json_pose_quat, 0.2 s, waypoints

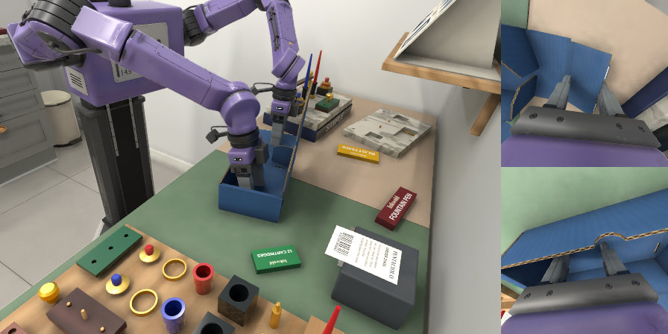R 630 -67 18, 25 8 -96, -33 94 0, 59. L 534 162 30, 3 -7 -100, -41 91 -8, 51. Base. Camera 950 -530 466, -49 67 -57, 77 63 8
{"right": {"position": [0.630, -0.067, 0.018], "rotation": [0.132, -0.166, 0.977, 0.021], "gripper": 0.059}, "left": {"position": [0.534, 0.162, 0.030], "rotation": [0.009, -0.212, 0.977, -0.037], "gripper": 0.051}, "base": [0.000, 0.000, 0.000]}

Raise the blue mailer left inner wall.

{"right": {"position": [0.631, -0.065, 0.005], "rotation": [0.128, -0.168, 0.977, 0.021], "gripper": 0.060}, "left": {"position": [0.543, 0.147, 0.038], "rotation": [0.021, -0.211, 0.977, -0.030], "gripper": 0.045}}
